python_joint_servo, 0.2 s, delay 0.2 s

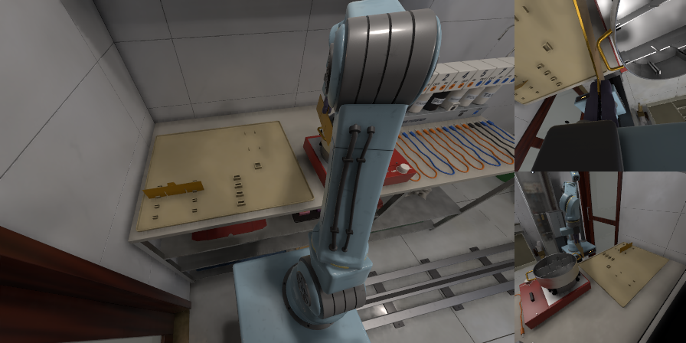R joints -1 18 -29 91 -16 87 -41, 503 -164 301, 0 0 -100, -23 -97 0, 2. Torso joints 465. Base. Head -12 51. Camera 14 169 647, 62 -13 -77, -21 -98 0
arm.servo_j([-0.026, 0.317, -0.506, 1.590, -0.282, 1.516, -0.713])
arm.gripper.move(0.002)
torso.move(0.465)
base.move(0.000, 0.000, 0.000)
head.move(-0.208, 0.882)

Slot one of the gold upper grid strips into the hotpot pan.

arm.servo_j([0.210, 0.413, -0.478, 1.460, -0.269, 1.565, -1.116])
arm.gripper.move(0.000)
